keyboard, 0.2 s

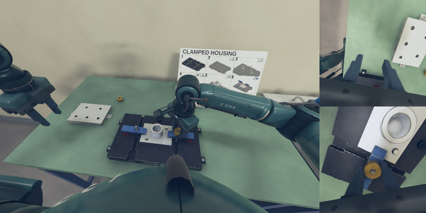R 73 408 259, -2 100 -1, -54 0 84, 34. L -364 308 254, 0 100 -1, 14 1 99, 42. Base. Head 7 46. Camera 492, 0 72 70, 100 0 0

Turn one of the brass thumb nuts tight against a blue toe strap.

R> s1 q6 z10
